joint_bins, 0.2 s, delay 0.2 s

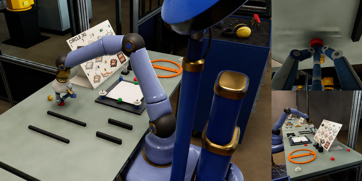R joints 30 28 41 94 -34 48 -20, 614 -19 29, 34 -9 -94, 69 70 18, 0, tips 0 -5 147, 5 5 147, -7 5 147. Torso joints 377. Base. Camera -189 770 747, 37 -76 -53, -90 -44 0

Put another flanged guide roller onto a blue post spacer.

128 128 128 128 128 128 128 0 128 128 128 128 128 128 128 128 128 128 128 128 128
